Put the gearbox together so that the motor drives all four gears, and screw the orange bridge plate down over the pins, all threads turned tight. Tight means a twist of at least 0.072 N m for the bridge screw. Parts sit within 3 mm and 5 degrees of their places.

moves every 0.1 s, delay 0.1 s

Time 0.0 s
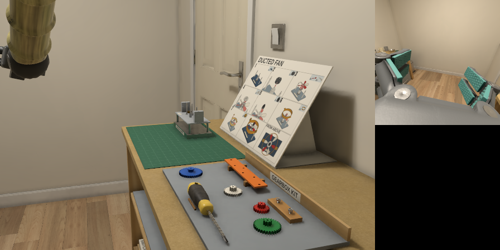C515 R378519506447507585582530549112e451455362

hold
B502500505
B505500517
B510500533
R499501502 B515501548
B519501560
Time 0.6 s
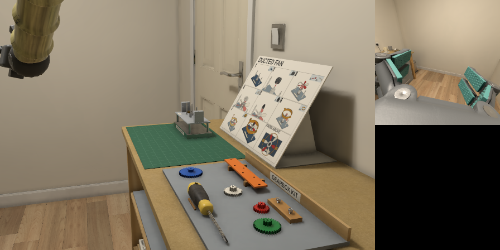C515 R372519511441507581579529554112e454455370

R499501502 B521501566
R499500501 B522501569
B522501568
B520501562
B516501551
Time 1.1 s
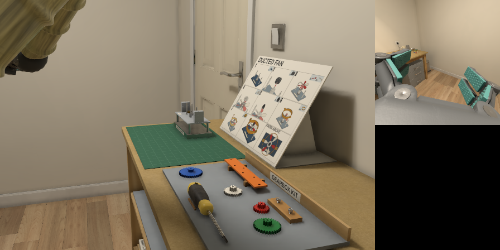C515 R350519530423507564563530572112e464455412

B512501536
R500499498 B507500519
hold
R501499498
hold
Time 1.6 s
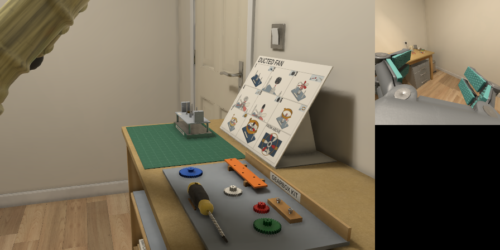C515 R341519536418507557556530578112e465455433

hold
hold
hold
R506504506504501497460
R513509513508502494460
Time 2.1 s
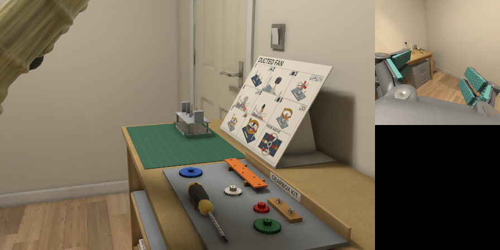C515 R341519536418507557556529578112e465455432

R520513518511502491461
R525517521513502488500
R533520523516502484500
R539523524519501481500
R544524523521501479500
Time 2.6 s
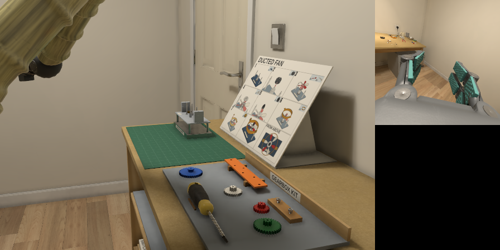C515 R355528546422510561561495579070e464455434

R547525520520500478500
R548524515520499476500
R549523512519499475500
R550522508518498475500e502498491
R550521504518496474500e502497489
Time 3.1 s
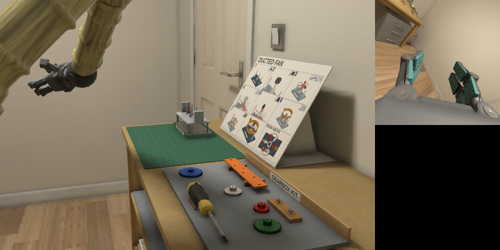C515 R381542555427519565546443568070e468458432

R551519500517495474500e502496487
R552518497516494474500e502495485
R552517493515494473500e500494484
R552516490514493473500e498492483
R551514487513492474500e496491483
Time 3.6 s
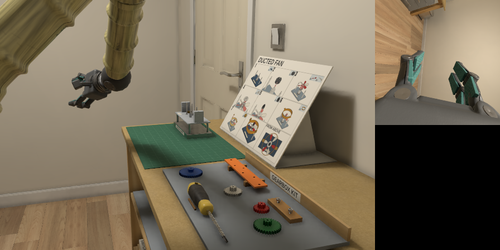C515 R409552553432533566502412547070e469456425

R551512484512491474500e496490483
R550511481510490474500
R550510479509489474500
R549509476508489475500
R548507474507489476500e492489481
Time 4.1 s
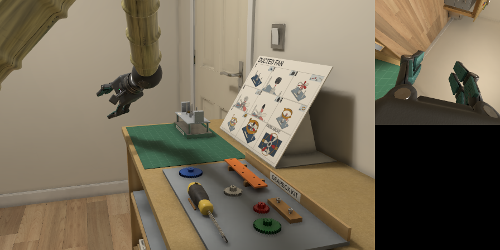C515 R437559543440551562453415523070e468452416

R547506471507488476500e490488483
R545505470506487477500
R544504468504486478500
R544504466503486478500
R542502465502486479500e489490483
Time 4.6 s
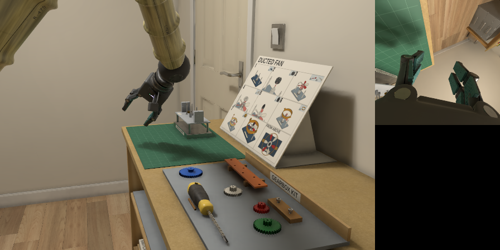C515 R463562526451567556419442499070e465447405

R540501463502486480500e489490483
R539501462501486481500
R538501460500485481500
R537501459499484482500
R535500458499484483500
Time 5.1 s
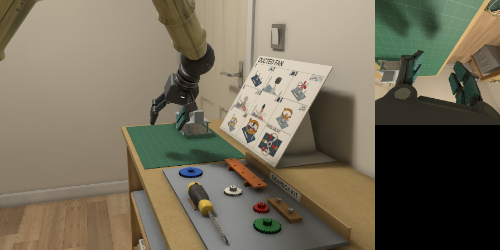C515 R485563505464581547407474472070e461444394

R534499457498484483500e490493483
R533499456497484484500e488493484
R530499455496483485500e490494483
R529499454496483486500e492495482
R528499452496482486500e490494484
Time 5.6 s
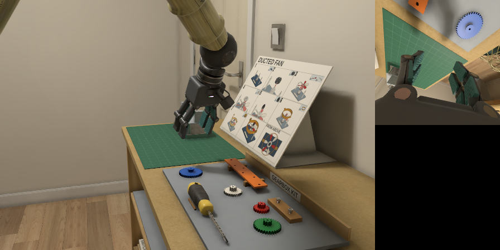C515 R503563481476591534417499445070e458442383

R527500451495482487500e482488499
R525500451494482488500e475483514
R523500451493482489500e475483519
R521501450493481490500e479486517
R521503449493481490500e483489514
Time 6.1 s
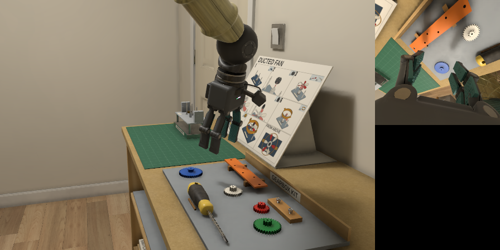C515 R517563454488597520441509420070e449436381

R519504450493481491500e488492510
R516505452493481492500e491494508
R513506456493483494500e495496506
R511507462493486495500e497499504
R508508470494488496500e499500503
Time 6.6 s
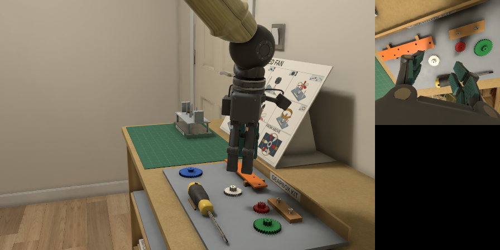C515 R527566427497600506473505404070e444432384

R505507477496491498500e501500502
R503505486497494499500e501500501
R502504492498496499500
R500502497
hold
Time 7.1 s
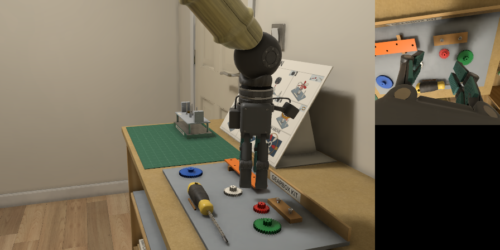C515 R530569418499600500486500401070e445433384

hold
hold
R500500500
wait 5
R499499501
hold
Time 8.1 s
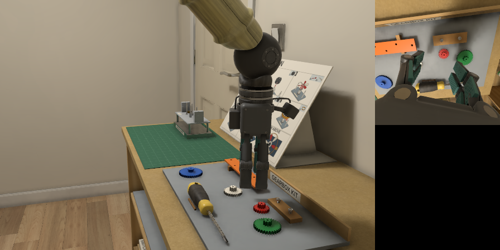C515 R529569418500600500486500401070e445433384

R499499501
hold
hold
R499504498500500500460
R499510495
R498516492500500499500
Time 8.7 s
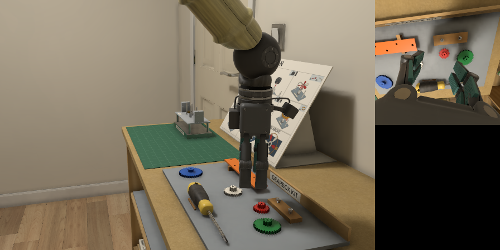C515 R529570418500600500486500401069e445433384

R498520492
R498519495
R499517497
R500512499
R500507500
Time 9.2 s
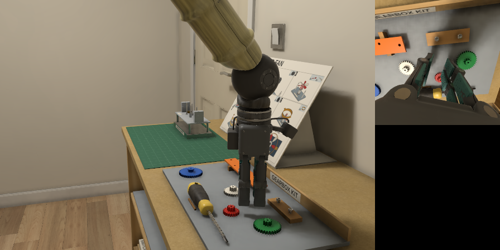C515 R529579415500600500486500401030e449436383

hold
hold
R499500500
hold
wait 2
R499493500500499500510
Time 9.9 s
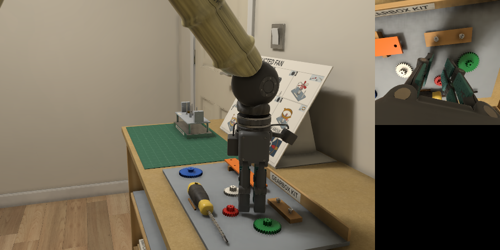C515 R529582415500600500486500401030e451437384

R499487500500500500500e491494502
R498481500500504500500e487491505
R497479501500509500500e485490507
R495485501500513500500e486492510
R494493501500517500500e489494515
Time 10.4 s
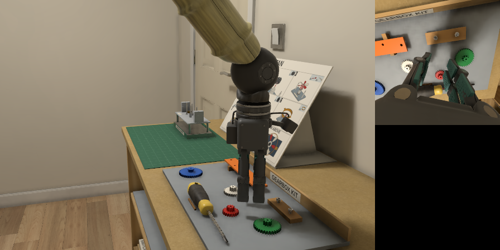C515 R528575415500600500480500402040e446433385

R494498501499518500500e492495519
R494499501499518500500e491495527
R493499501500518500500e490496533
R493499501500518500500e491497530
R494499501500518500500e493498523
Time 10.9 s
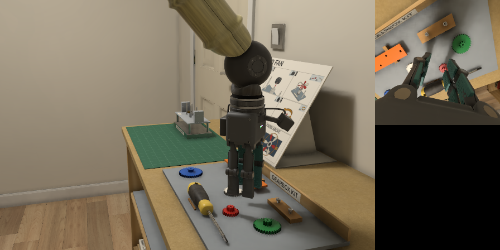C515 R525573415501600499449500414040e440431397

R494500500500518500500e494499518
R494500500500518500500e494499518
R493500501500518500500e494500518
R493499501500518500500e494500518
R494500501500518500500e494500518
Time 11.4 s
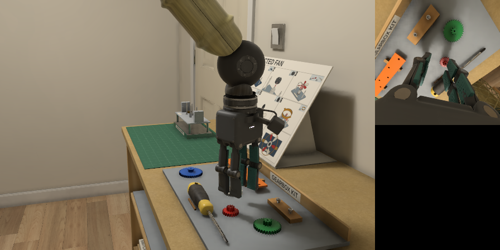C515 R522573415500600499423500436040e436430408

R494500501500519500500e494501518
R494500501500519500500e493501518
R493499500500518501500e494501517
R494499500500517501500e494501517
R495500501500515500500e495501515
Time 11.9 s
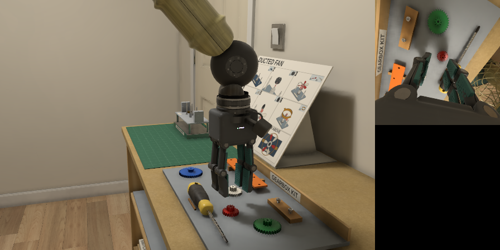C515 R518573416500600499406500466040e433430418

R495500501500512500500e495501513
R496499500500509500500
R498500500500505500500
R500500500500502500500
hold
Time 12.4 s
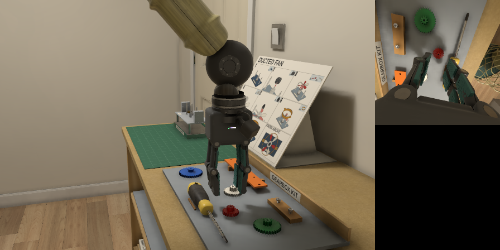C515 R516573416500600499401500486040e431430424

hold
hold
hold
R500500500500504500490
R501501500500508500500
R502502500500512500500
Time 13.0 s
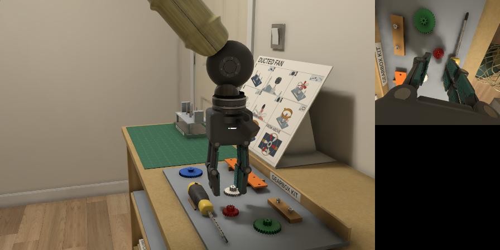C515 R517573416500600499401500489036e431431424

R503503500500516500500
R503503500500519500500
R503503500500519500500e502508519
R503503499500519500500
R503504499500519500500
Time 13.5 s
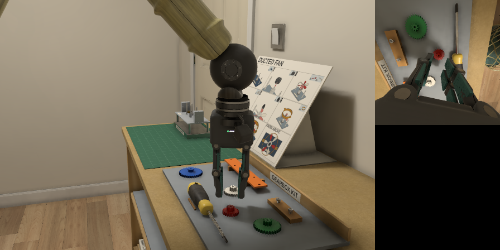C515 R518574416499600500402500518030e432434432

R503505499500518500500
R503506499500517499500e505508517
R502509500500513499500e506509515
R501511501500509500500
R500511500
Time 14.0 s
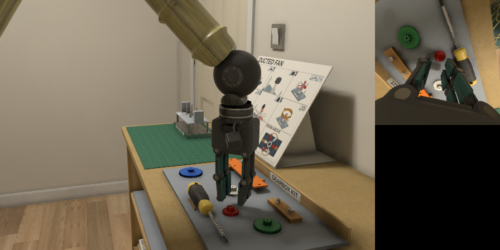C515 R520578415500600500412500548030e435438440

R500508499500501500500
R499504500
hold
hold
hold
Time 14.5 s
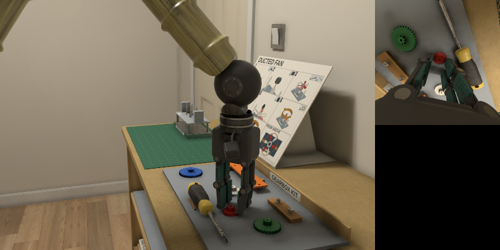C515 R520581415500600500414500551030e437440441

R500499500500500500480
hold
hold
hold
hold
R499500500500500500494
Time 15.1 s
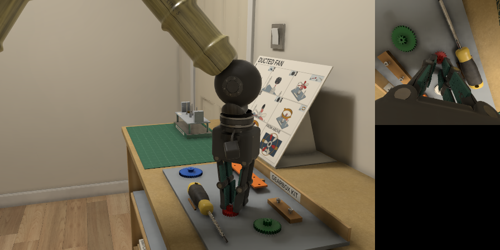C515 R520581415500600500414500551015e437440441

R499497500500500500504
R500493500
R500488500
R499484500
R499485500
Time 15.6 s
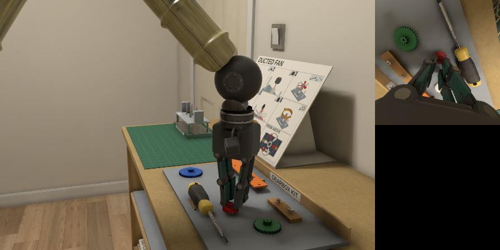C515 R520579415500600500414500551015e436439441

R500489500
R500495500
R500498500
hold
hold
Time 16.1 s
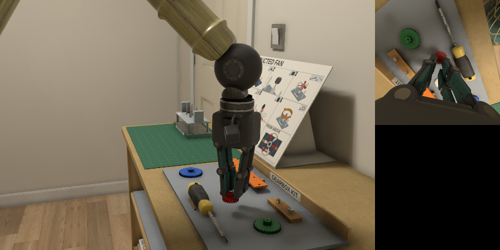C515 R520574415500600500414500551015e433438441

hold
R499496505500499499500
R498490512500497499500
R496482522501492496500e478493505
R494477532501488493500e468488503
